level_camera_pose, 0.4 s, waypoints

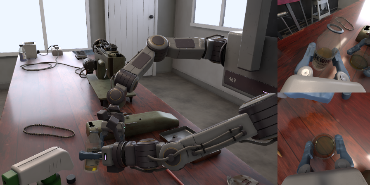R -86 443 675, -7 77 -63, -99 0 10, 54. L -129 390 581, -87 27 40, 48 32 82, 39. Camera 468, 0 34 94, 100 -1 0
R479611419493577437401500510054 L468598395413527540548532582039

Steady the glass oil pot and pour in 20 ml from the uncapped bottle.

R479611419493577437401500511049 L468598397416531545554558561034
